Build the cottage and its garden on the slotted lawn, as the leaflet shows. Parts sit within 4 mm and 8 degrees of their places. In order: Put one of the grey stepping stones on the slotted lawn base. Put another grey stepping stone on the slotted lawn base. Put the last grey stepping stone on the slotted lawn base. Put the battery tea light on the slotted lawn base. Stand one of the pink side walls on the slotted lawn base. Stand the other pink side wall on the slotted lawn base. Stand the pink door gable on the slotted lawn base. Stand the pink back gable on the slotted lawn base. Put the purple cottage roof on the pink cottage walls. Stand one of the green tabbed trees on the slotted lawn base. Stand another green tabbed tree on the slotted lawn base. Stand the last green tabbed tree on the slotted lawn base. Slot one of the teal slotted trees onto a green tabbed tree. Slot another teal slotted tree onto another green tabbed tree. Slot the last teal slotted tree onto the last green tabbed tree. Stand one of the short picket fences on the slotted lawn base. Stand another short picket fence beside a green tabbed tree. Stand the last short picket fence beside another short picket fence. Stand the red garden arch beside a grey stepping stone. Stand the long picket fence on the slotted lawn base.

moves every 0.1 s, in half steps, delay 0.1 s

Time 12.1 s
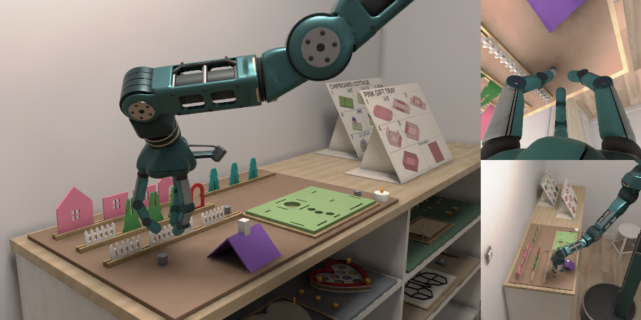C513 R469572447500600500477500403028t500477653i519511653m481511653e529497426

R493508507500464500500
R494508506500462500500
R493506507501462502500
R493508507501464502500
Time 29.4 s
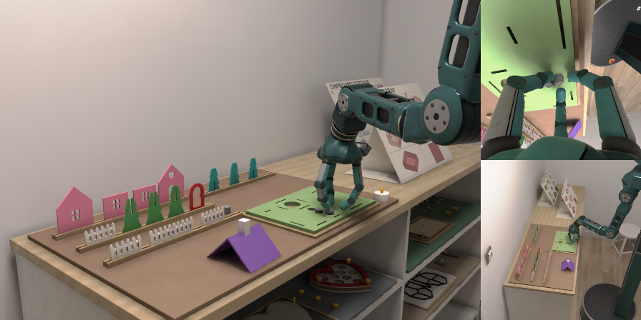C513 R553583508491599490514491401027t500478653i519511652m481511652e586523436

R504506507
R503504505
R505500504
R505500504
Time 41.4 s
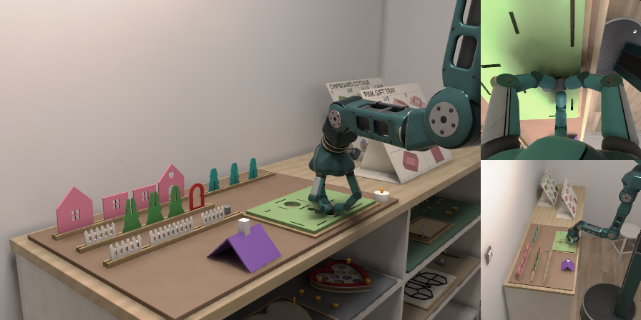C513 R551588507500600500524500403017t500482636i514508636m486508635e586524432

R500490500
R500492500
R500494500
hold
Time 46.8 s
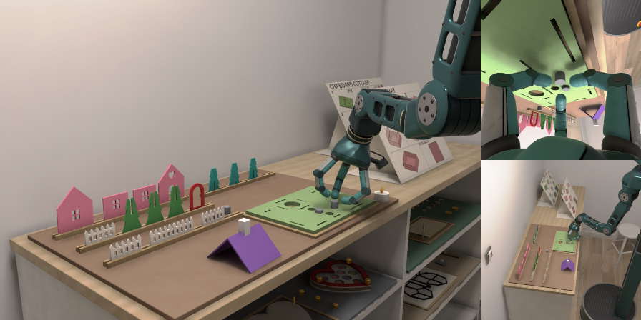C513 R555584517467593486486480403033t500475636i521512636m479512636e586522444

R497486499510500476500
R498484501512500475500
R500484500510500476500
R500484500510500479500
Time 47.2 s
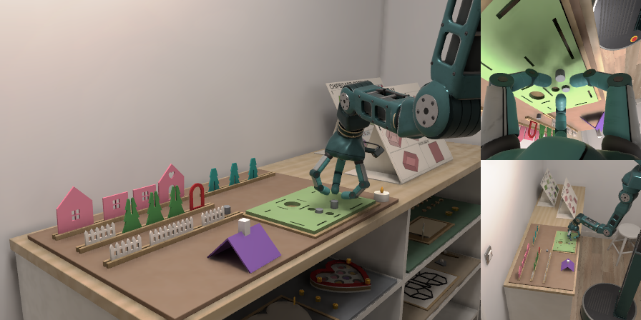C513 R555582517480598492483488402033t500475636i521512636m479512636e584522442

R500484500508500480500
R500484500506500484500
R498484501503500491500
R498484501501500494500
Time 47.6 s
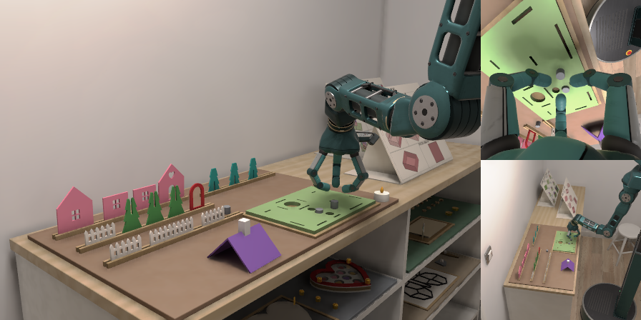C513 R556578517497600499482498402033t500475636i521512636m479512636e583522441

R500488500501500497500
R500494500
hold
hold
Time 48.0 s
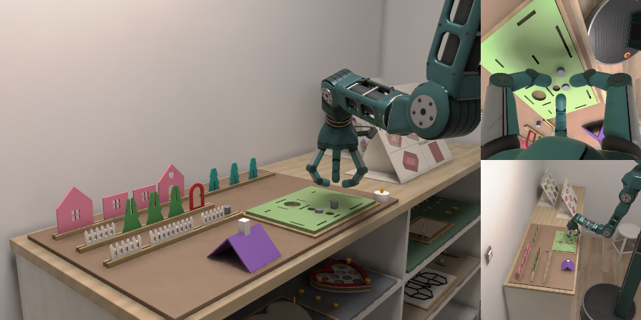C513 R556576517500600500482500402033t500475636i521512636m479512636e582522441

Rt500500501i501500501m500500501
Rt500493507i506504507m494504507
Rt500476516i522513516m478513516
Rt500458516i535520516m465520516
Rt500453508i539523509m461523509
Rt500468500i527515501
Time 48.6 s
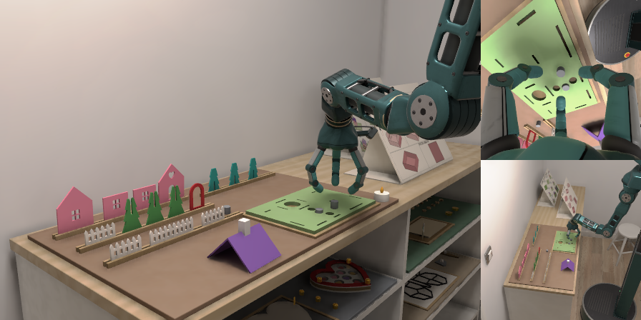C513 R556576517500600500482500402082t500450653i542524652m458524652e582522441

Rt500483498i517510498m483510498
Ri508505498
Rt500497499
Rt500498499
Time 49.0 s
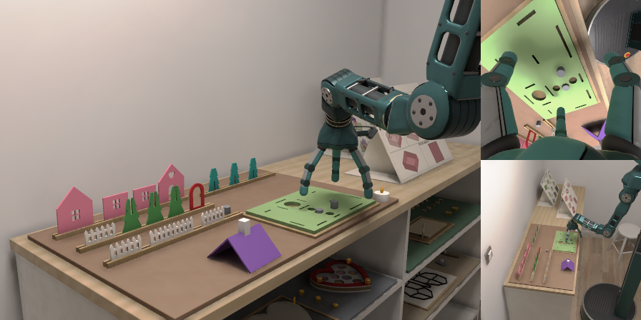C513 R556576517500600500482500402148t500416653i572541653m429541653e582522441

R502498499t500510500i497498500m503498500
R500494500500498500500t500514500i492495500m508495500
R500492500500496500500t500512500i491495500m509495500
R500494500500494500500t500507499i491495499m508495499
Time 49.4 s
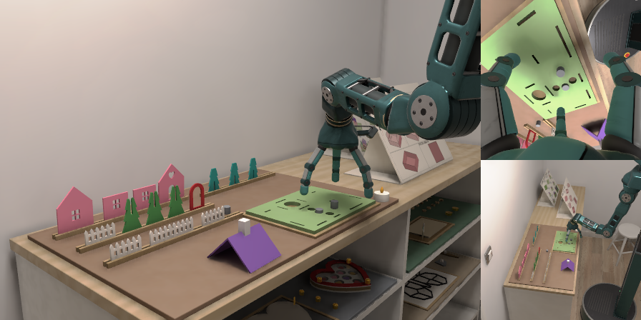C513 R556575517500600500483500402138t500425653i568539653m432539653e582522441

R499498498500492500500t500505500i491495499m508495499
R497502499t500504500i491495500m509495500
R500506500500496500500t500505500i490494500m510494500
R500508500t500506500i489494500m510494500
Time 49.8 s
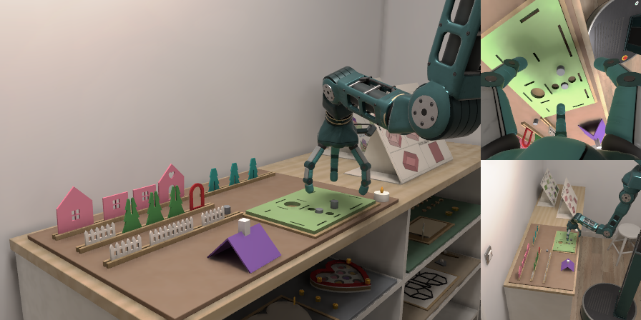C513 R555575517500600500487500401115t500433653i556533652m443533653e582522441

R500508500t500507500i490494500m510494500
Rt500508500i490494500m510494500
R500502500t500508500i490494500m510494500
Rt500508500i490494500m510494500
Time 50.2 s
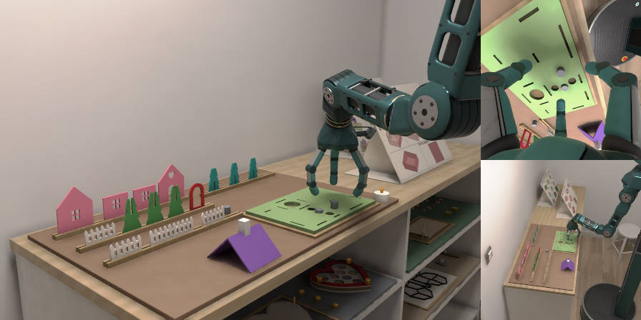C513 R555576517500600500488500401090t500442653i544525653m456526653e583522441

Rt500508500i490494500m511494500
Rt500510500i489494500m511494500
Rt500512500i489494500m511494500
Rt500512500i489494500m511494500
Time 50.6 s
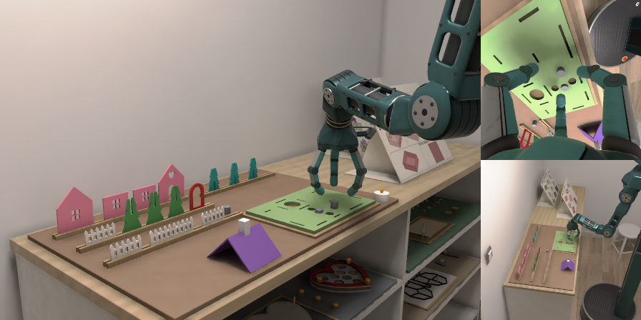C513 R555576517500600500488500401067t500451653i533519653m467519653e583522441

Rt500512500i494496500m506496500
Rt500513500i495497500m505497500
Rt500513500i497498500m504498500
Rt500502499i495497498m505497498
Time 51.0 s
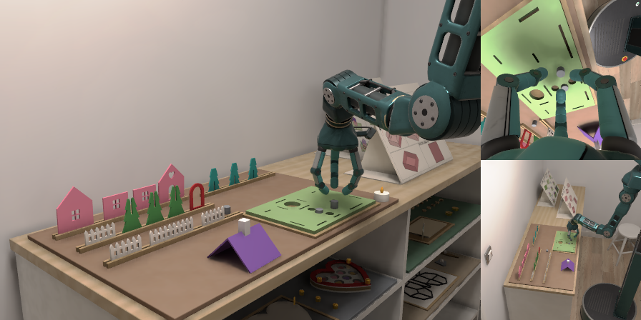C513 R555576517500600500488500401038t500469653i522513653m478513653e583522441

Rt500501500i499499500m502499500
R500502500t500502500i499499500m501499500
R500510500t500508498i494496497m507496497
R500520500t500501500i501500500m499500500
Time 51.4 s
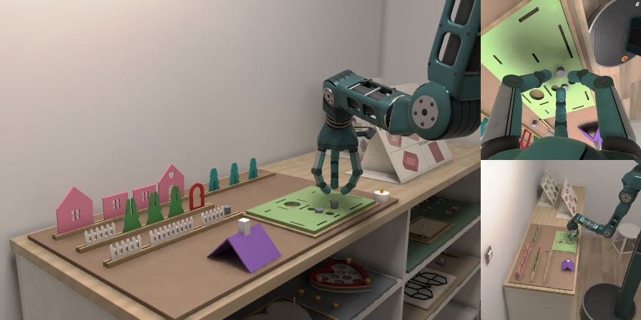C513 R555576517500600500488500401030t500474653i519511652m481511653e583522441

R500530500t500501501i502501501
R500534500t500502501i500500502m501500502
R500528500t500505500i497498501
R500516500t500506500i496498500m504497500
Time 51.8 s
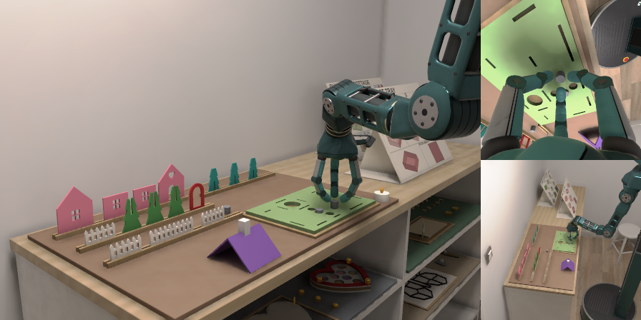C513 R556582517500600500488500401026t500478653i518511652m482510653e583522441

R500506500t500505500i495497500m505497500
R500502500t500505500i495497500m505497500
Ri498499500m503498500
Rt500506497i492495495m509495495
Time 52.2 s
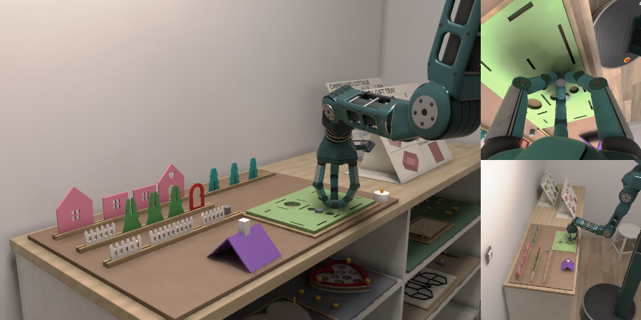C513 R555584517500600500488500401015t500484653i514508653m486508654e583522441

Rt500514492i482490488m519489487
Rt500521487i474485480m527485479
R500498500i475486482m525486481
R499492498m524486483
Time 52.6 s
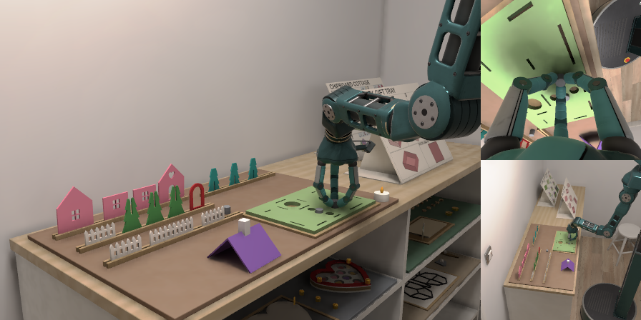C513 R556584517500600500488500401012t500485652i512507652m489507652e583522441

R499486496502498499500i476486483m523487484
R495486489506494501500
R491490480508490502500
R489490469511486502500
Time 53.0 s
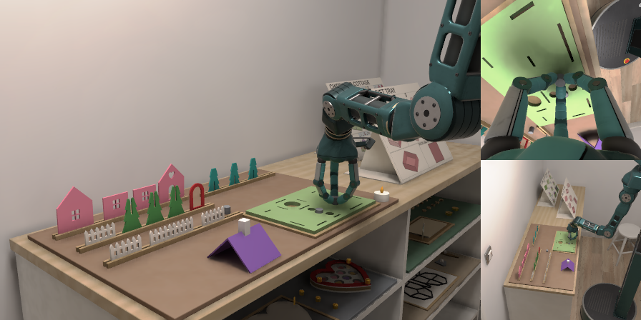C513 R555582517500600501489501401011t500485652i512507652m489506651e583522439

R488490465512484504500
R489494466512484504500
R491498472509486503500
R493504483506490501500
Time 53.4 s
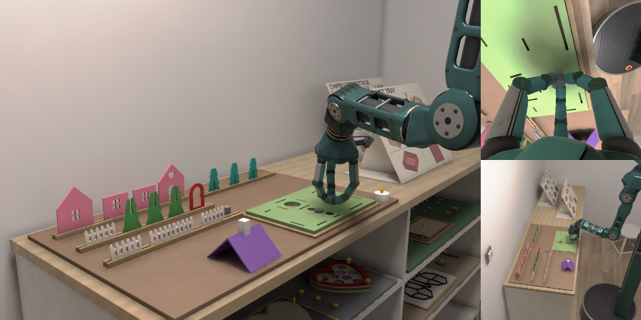C513 R552580510497599510501510401011t500484652i512507652m490506651e588524429

R496508491503496501500i477485483m521487485
R498510497i477485483m521487485
R500508500i477485483m521486485
R500506500i477484483m521486485
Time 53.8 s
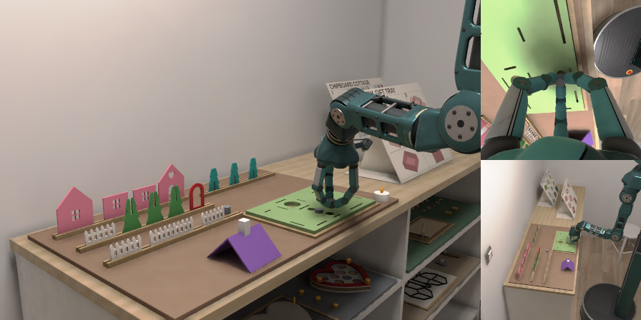C513 R551581507496599513505513401011t500484652i512507652m490506651e589524426

Ri477484483m521486485
Rt500522487i477484483m521486485
Ri477484483m521486485
Ri477484483m521486485
Ri477484483m521486485
Ri477483483m521486485
R500502500i478483483m520486485
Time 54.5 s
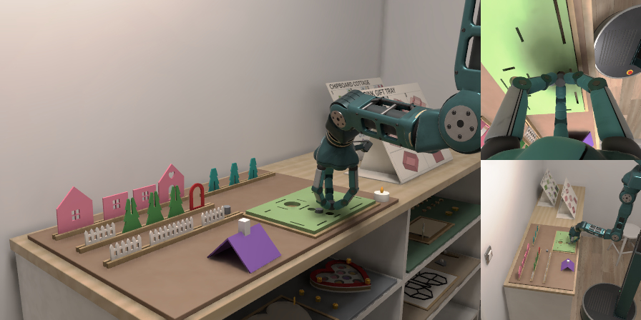C513 R551582507496599513505513401011t500484652i512507652m490506651e589524426

R500504500i478483483m520486485
R501506497i478483483m520486485
R501506497i478483483m520486485
R500508500i478483483m520486486
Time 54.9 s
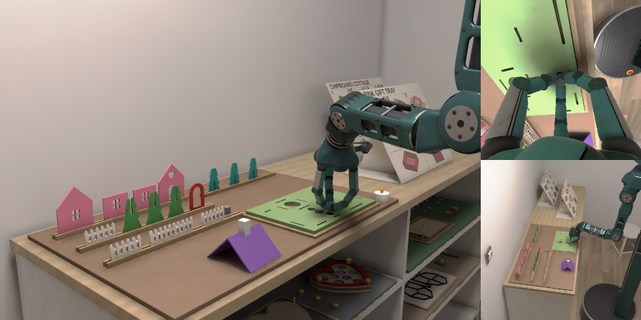C513 R552583507496599513505513401011t500484652i512507652m490506651e589524426

R498510501i478483483m520486486
R498510501i478482483m520486486
R500510500i478482483m520486486
Ri478482483m520486486
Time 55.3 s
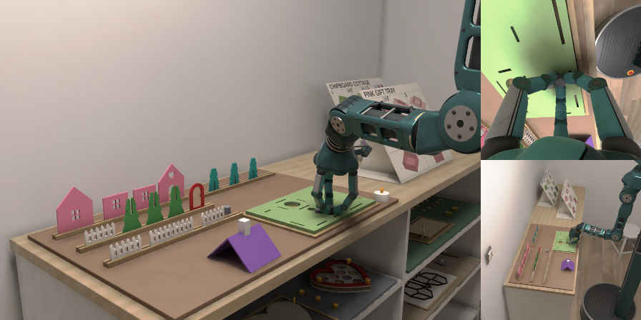C513 R551585507496599513505513401011t500484652i512507652m490506651e589524426

Ri478482483m519486486
Ri478482483m519486486
Ri478482483m519486486
Rt500515492i485488490m513490492
R503500501t500504498i496497498m503498498
R503498501t500499500i501500500m499500500
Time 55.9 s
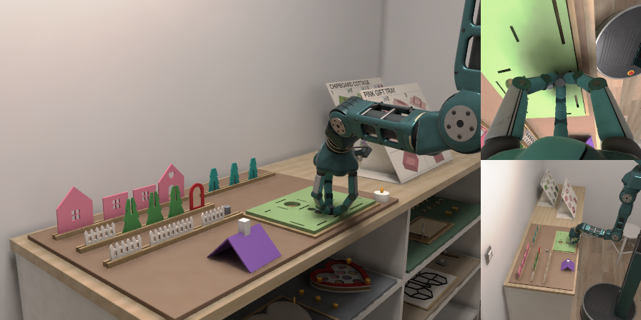C513 R551585507496599513505513401012t500484652i513507652m490506651e589524426

Rt500499500m499501500
Rt500499500i501501500m499501500
R500500500t500498500i502501500m498501500
Rt500498499
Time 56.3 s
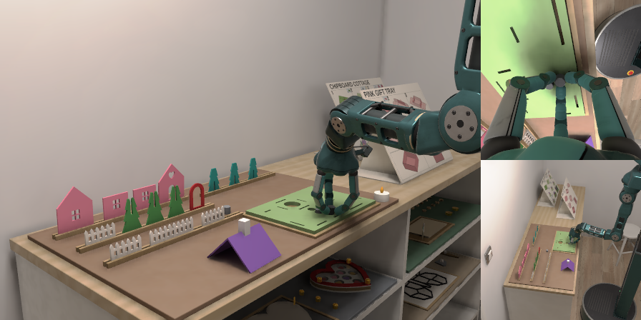C513 R552585507496599513505513401017t500481653i514508652m487507652e589524426

hold
Ri501501500m497502500
hold
Rt500500501i501501500m497502501
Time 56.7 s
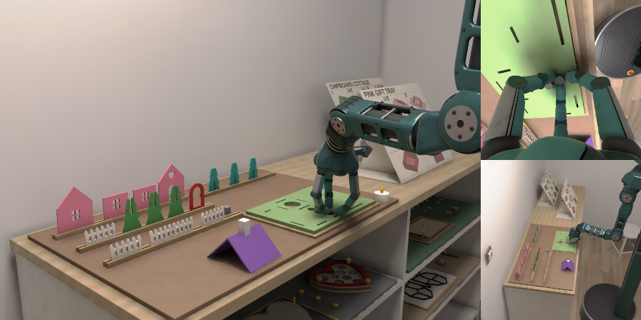C513 R551585507496599513505513401021t500480652i516509652m485509652e589524426

hold
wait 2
R500488500
R500474500
R499456503499502498500
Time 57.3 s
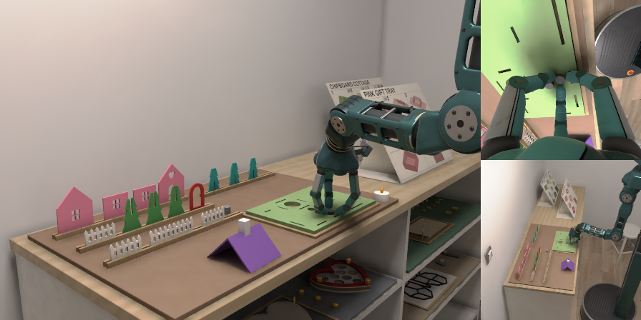C513 R551584507496599513505513401023t500480653i517510652m483510652e589524426

R497440507
R493422514497504499500
R490412521494506499500t500498500i502501500m498501500
R487412531489510498500
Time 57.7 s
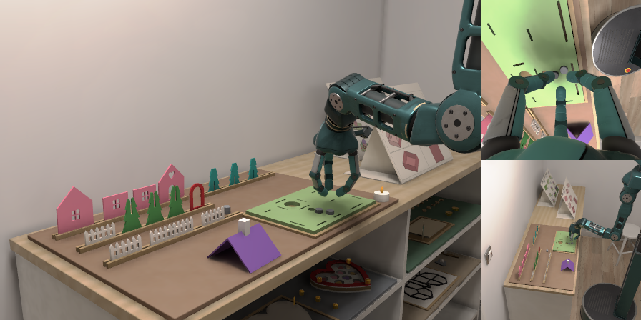C513 R551574508497599512504513401023t500480653i517510652m483510652e588524428

R486420536488512496500i502501500m498501500
R484436537488512496500
R486454533489510498500
R490474524492508498500
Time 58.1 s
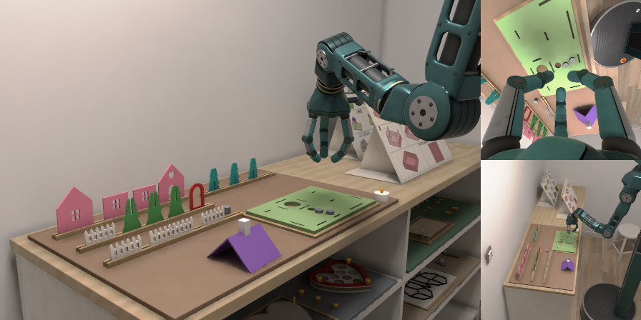C513 R548555515499600505495505400027t500478653i519511652m481511653e580521442

R493488514494504499500
R497496507
hold
hold
